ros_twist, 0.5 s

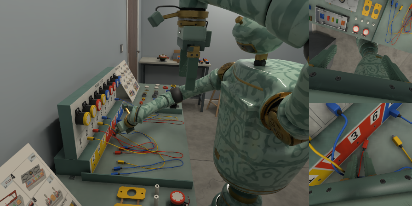R 609 -258 53, 55 -45 -71, -63 -78 0, 16. L 348 220 491, 0 0 -100, 0 -100 0, 110. Base. Camera 431 711 620, -1 -93 -38, -100 0 4

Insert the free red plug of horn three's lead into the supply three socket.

right_twist: {linear: {x: 0.015, y: -0.006, z: -0.063}, angular: {x: -0.01, y: 0.01, z: 0.00}}
right_gripper: {position: 0.016}
left_twist: {linear: {x: 0.000, y: 0.000, z: 0.000}, angular: {x: 0.00, y: 0.00, z: 0.00}}
left_gripper: {position: 0.110}
cmd_vel: {linear: {x: 0.000, y: 0.000}, angular: {z: 0.000}}
